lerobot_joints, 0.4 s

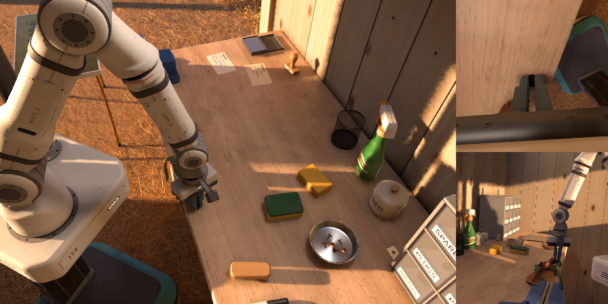R joints -37 29 134 0 18 62, 358 221 897, -1 0 -100, -43 -90 1, 8. Torso joints 559. Camera 668 -233 1748, -28 59 -76, 90 44 0
{"j1.pos": -36.6, "j2.pos": 28.7, "j3.pos": 133.9, "j4.pos": -0.1, "j5.pos": 17.8, "j6.pos": 62.1, "grip.pos": 7, "t1.pos": 558.9}

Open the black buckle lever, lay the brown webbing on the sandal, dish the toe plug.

{"j1.pos": -36.3, "j2.pos": 25.7, "j3.pos": 133.1, "j4.pos": -0.1, "j5.pos": 21.6, "j6.pos": 60.8, "grip.pos": 4, "t1.pos": 558.9}
